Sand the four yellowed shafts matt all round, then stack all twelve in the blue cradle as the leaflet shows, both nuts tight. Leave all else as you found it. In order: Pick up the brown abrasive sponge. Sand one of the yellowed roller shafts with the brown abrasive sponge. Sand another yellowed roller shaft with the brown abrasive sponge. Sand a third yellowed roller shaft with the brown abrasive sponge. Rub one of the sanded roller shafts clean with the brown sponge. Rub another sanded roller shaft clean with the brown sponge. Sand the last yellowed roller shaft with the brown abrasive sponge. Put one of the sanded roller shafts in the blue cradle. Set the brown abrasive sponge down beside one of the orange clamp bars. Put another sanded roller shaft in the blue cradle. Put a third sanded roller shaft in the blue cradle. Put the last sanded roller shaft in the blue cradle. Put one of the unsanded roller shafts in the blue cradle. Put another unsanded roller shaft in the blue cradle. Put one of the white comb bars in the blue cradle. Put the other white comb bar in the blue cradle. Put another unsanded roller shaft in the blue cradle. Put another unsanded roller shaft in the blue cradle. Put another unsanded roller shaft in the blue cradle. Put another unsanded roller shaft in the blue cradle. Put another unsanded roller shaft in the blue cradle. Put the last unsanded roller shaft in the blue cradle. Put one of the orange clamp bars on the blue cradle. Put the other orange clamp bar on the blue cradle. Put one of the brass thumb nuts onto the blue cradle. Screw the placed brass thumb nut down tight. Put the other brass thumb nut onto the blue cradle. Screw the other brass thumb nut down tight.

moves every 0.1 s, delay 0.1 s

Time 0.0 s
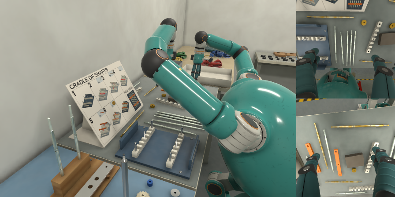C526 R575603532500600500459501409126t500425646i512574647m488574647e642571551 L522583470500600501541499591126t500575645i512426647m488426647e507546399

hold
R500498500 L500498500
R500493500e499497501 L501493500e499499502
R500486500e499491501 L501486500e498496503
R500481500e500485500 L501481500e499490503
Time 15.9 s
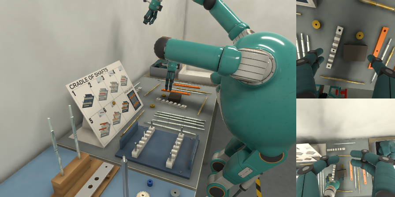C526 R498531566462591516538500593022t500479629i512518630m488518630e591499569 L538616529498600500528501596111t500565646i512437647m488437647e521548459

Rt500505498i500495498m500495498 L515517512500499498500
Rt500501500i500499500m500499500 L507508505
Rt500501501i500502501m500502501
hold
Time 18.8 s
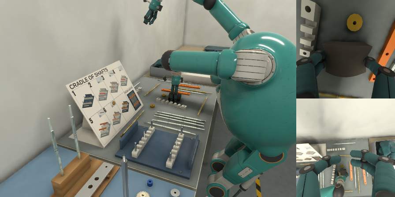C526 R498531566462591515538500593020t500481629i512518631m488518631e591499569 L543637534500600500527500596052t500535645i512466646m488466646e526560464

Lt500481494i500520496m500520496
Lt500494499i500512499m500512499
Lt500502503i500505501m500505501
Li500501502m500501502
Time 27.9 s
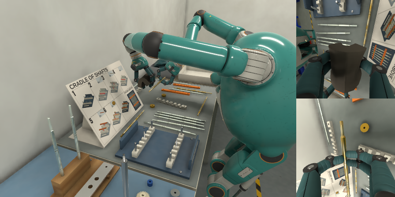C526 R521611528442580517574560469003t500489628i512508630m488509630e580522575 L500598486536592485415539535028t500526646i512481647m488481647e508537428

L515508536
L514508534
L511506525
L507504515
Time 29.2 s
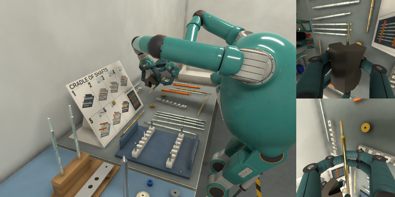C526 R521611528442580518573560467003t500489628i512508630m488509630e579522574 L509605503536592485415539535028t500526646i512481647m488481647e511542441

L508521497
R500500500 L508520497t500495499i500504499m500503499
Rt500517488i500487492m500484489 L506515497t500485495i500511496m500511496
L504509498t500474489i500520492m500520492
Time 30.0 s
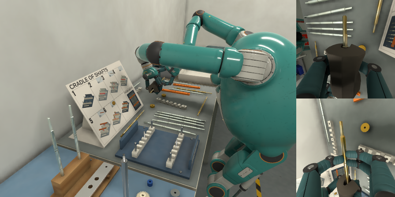C526 R521611528442580518573560467002t500489629i512508630m488509630e579522574 L513616501536592485415539535000t500503636i512498640m488500640e510547439

Lt500504504i500500502m500498503
L501501500t500505504i500498502m500497503
Lt500505504i500498502m500497503
Lt500503503i500498502m500498502
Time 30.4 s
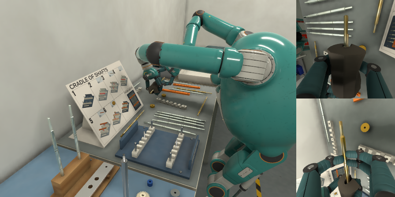C526 R521611528443580518573560467002t500489629i512508630m488509630e579522574 L513616501536592485415539535000t500509641i512496643m488496643e510547439

Lt500502501i500499501m500498501
Lt500500501i500500501
Lt500499500
Lt500499500i500501500m500501500
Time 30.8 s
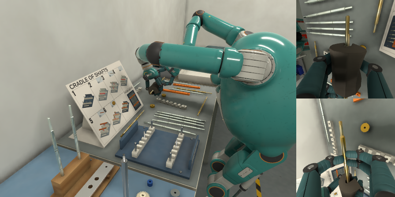C526 R521611528443580519573560467002t500489629i512508630m488509630e579522574 L513616501536592485415539535009t500517645i512490647m488491646e510547439

Li500501500m500501500
L499500499t500499500
R500500500501501502500 L497500491499500498500m500501500
R500500500502501505500 L494500482498500495500
R501500500502500506500 L491500475498500494500
R501500501502500507500 L489500472498500494500
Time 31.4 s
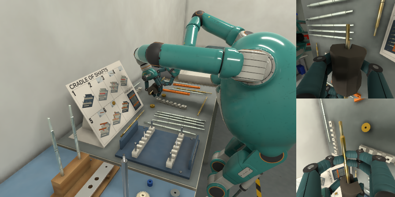C526 R520611528440577520571563468002t500489629i512508630m488509630e578523574 L512616498539590484416543534011t500518646i512490647m488490647e509548437

R501500501503501507500 L490499473497500493500
R501501500503500506500 L492499479497500493500
R500500500501500504500 L500500500
L509500522499500499500i500501499
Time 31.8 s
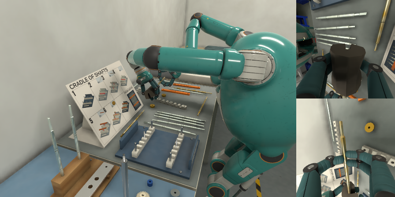C526 R520611528432570523564571471002t500489629i512508630m488509630e576527574 L508616486549585480421553532011t500518646i512490647m488489647e507550431

L517499539
L520500546
L519500545
L516500536
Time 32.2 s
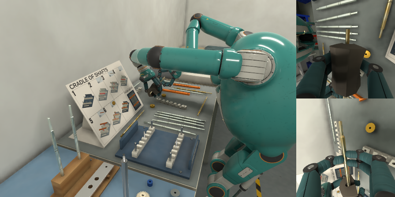C526 R521611528432569523563572471003t500489629i512508630m488509630e576527574 L514616503549585479422553532012t500518646i512488647m488489647e515553449

R500499499498500497500 L504500510502500504500
R499499499497500493500 L492501482504500508500
R498498498496500491500 L483500462504500509500
R499499500496501490500 L480501454504500509500i500502500e478481446
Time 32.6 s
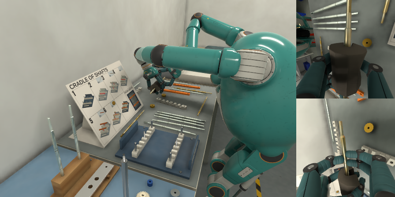C526 R520611528436574521568567469003t500489629i512508630m488509630e578524574 L514616503543589482418546534012t500518646i512489647m488489647e511549441

R500499502495501491500 L480501457504500509500
R500500502495500491500 L484500466504500509500
R500500501496500491500 L495500491504500509500
R500499500496501491500 L506500519504500509500
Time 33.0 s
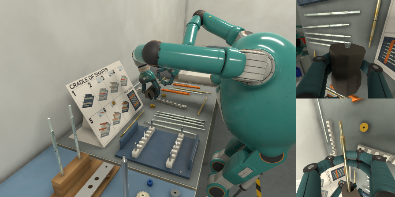C526 R521611528448584516577554466002t500489629i512508630m488509630e580521574 L507616487530595488413532536012t500518646i512489647m488489647e506543424

R500499501495501491500 L515501539503500509500
R499499501495500491500 L518500547503500510500
R499498500496500491500 L517500545504500510500
R499498499496500491500 L514500536505500509500
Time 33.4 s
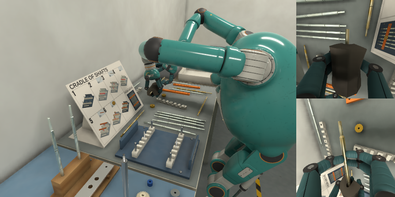C526 R521611528459590512582543463003t500489629i512508630m488509631e581519574 L511617501518598492409520537012t500518646i512488647m488489647e509542434

R499499498496500491500 L504500510505500509500
R498499499496500491500 L492500482504500509500
R498499499496500491500e497499497 L482500462504500510500
R499500501496501491500 L479501454504500509500
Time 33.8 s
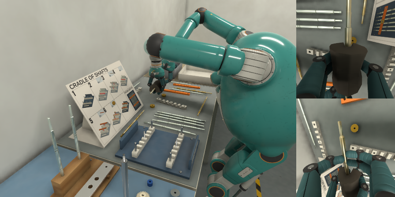C526 R521611527473596506588527461003t500489629i512508630m488509631e580518573 L512617505503600499408503538013t500519646i512489647m488489647e508537431

R500500501496501491500 L481500456504500509500e494485455
R501500502496501491500m500483488 L484500465504500509500
R500500501496500491500 L495499492504500509500
R500501501495500490500 L507501520503500509500
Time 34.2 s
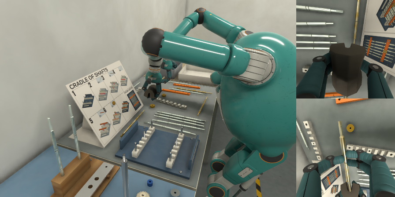C526 R521611527487599501591513460003t500489629i512508630m488509631e578520573 L504617488489599505408488537012t500519646i512489647m488489647e507532416

R499500501495501491500 L514499540503500509500
R499500501496501491500 L518499547504500509500
R500500500496500491500 L518499544504500510500
R499499499496500491500 L514499536504500510500t500497499
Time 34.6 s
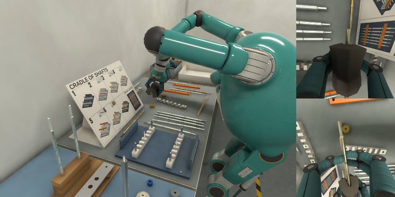C526 R522611528501600494591496459003t500489629i512508630m488509631e576524573 L509617505476596510411474537013t500519646i512489647m488489647e510533433

R499499499496501491500 L503499510504500510500
R499500499496501491500 L491500482504500509500e497491485
R499500500496500491500 L483499462504500509500e492489467
R499500501497500491500 L480499455504500509500e491491458
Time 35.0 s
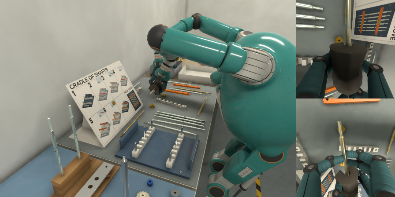C526 R522611527515598488590481460003t500489629i512508630m488509631e573528571 L509616506462591515416459535013t500519646i512489647m488489647e510530430

R500500501497501491500 L481500457504500509500e493496460
R500499500496501491500 L484498466504500510500e496497468
R500501501496500491500 L496500491504500509500
R499500501496500491500 L507499520503500509500
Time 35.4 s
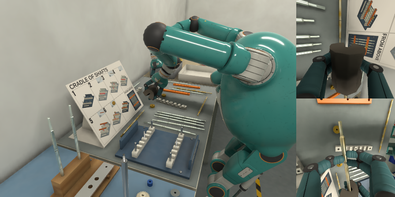C526 R522611527529594483586467461003t500489629i512508630m488509631e569532568 L501616489450584521422445532013t500519646i512489647m488489647e508529418

R500500501496501491500 L515499540503500510500
R500500500496500491500i500487493m500482487 L518499547504500510500e511510552
R500500499496500491500 L517498544504500509500e514508549
R499500498496501492500 L514498536504500509500e514508540
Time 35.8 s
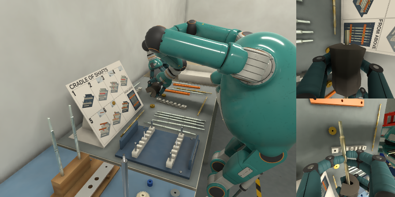C526 R522611528540589479581455464003t500489629i512508630m488509631e566536565 L506615504440576524430435529013t500519646i512488647m488489647e510532433

R499500499 L505500511e505504515
L494499485e495496487
R500499500500500501500 L487500467499500499500e489494470
R500499500501500502500 L483500459499500498500e488493460
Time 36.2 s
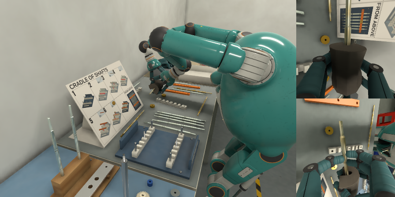C526 R522610527546585476578448465003t500489629i512508630m488509631e564539563 L507614508434570527435429527013t500519646i512488647m488489647e511533437

R500500501501500502500 L482502455499500498500e488493454
R500500501500500502500 L481501453499500498500e491492451
R500500500500500502500 L482501455499500498500e494493450
R500498500501500502500 L482499458e498493453
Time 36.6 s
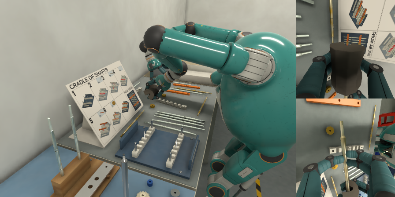C526 R522611527544587477579450465003t500489629i512508630m488508631e565538564 L499615488436573526433431528013t500519646i512488647m488489647e507530416

R500499500501500502500 L485500463499500498500e501493458
L488501469e502496464
L492499482
R500500500499500501500
